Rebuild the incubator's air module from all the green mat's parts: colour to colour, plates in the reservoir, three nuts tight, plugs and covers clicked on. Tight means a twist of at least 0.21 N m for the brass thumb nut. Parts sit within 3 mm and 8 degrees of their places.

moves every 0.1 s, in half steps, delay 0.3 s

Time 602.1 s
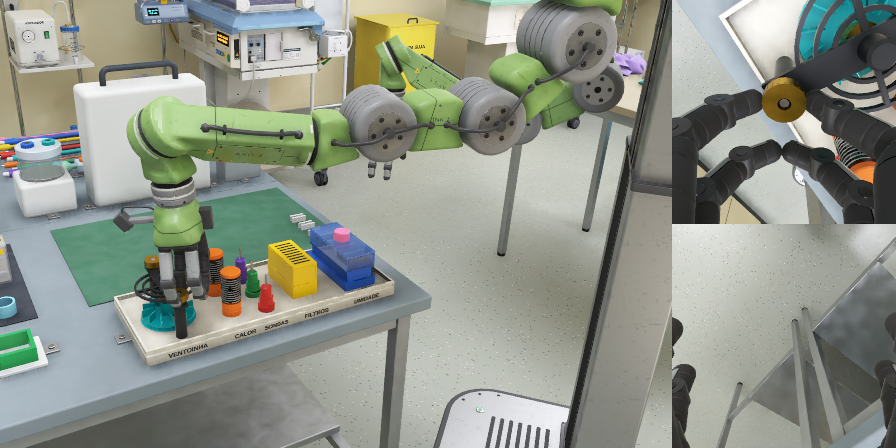C525 R536644645501600500466500406126t518426647i518574647m482574647r482426647e604608621 L449636480509600500493500600025t519520647i518479647m482491643r482507643e518576502

L492498512501390502500t499500500m500494502r500508502
L490498508501390502500i500501500m500493503r500509503
L489498504500388500500t500499500m500493503r500509503
L488496502500388500500t500499500m500495502r500506502
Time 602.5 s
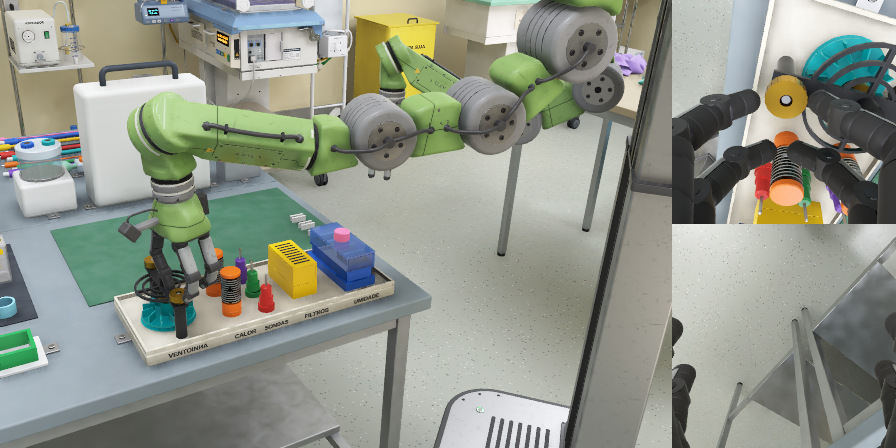C525 R536644645501600500466500406126t518426647i518574647m482574647r482426647e604608621 L447635483506600506424500565030t519523647i518477647m482488643r482510643e518579501

L489498498501390502500
L488498496501390502500m500498500
L491498493500390500500
L492496490500390500500r500501500
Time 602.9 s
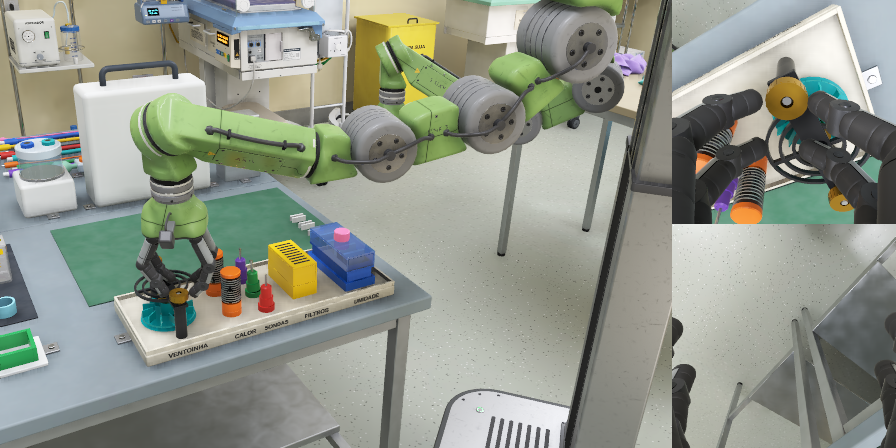C525 R536644645501600500466500406126t518426647i518574647m482574647r482426647e604608621 L444635484499600508401500486028t519523647i518478647m482480646r482520646e518584501

L496496489501390502500
L498498488501388502500
L501498487500388500500
L503498486500390500500
